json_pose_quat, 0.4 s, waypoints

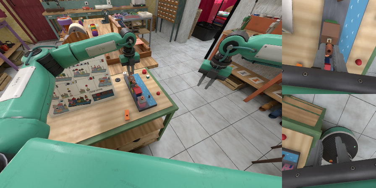R 531 -267 202, 0 2 -100, -48 -88 -1, 27. L 630 146 169, 1 1 -100, 51 -86 0, 15. Base. Camera 132 10 552, 64 9 -76, 14 -99 0
{"right": {"position": [0.531, -0.267, 0.202], "rotation": [0.007, -0.968, 0.249, 0.004], "gripper": 0.027}, "left": {"position": [0.630, 0.146, 0.169], "rotation": [0.001, -0.965, -0.264, -0.006], "gripper": 0.015}, "base": [0.000, 0.000, 0.000]}

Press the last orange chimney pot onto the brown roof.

{"right": {"position": [0.532, -0.267, 0.202]}, "left": {"position": [0.632, 0.146, 0.153], "rotation": [-0.002, -0.965, -0.264, -0.001], "gripper": 0.000}}
